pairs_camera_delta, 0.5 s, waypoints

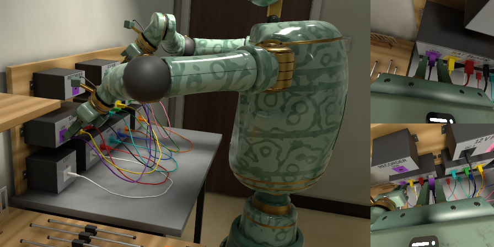R -214 -155 1136, -71 62 34, 22 -27 94, 15. L -324 26 1028, -70 63 34, 22 -27 94, 25. Base. Camera 531, 7 -95 -29

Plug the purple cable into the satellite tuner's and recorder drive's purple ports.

R: position x=+0 y=+0 z=+0 grip=-15 | L: position x=+23 y=-19 z=-13 rotation rx=+0.0 ry=+0.1 rz=+0.0 grip=+4
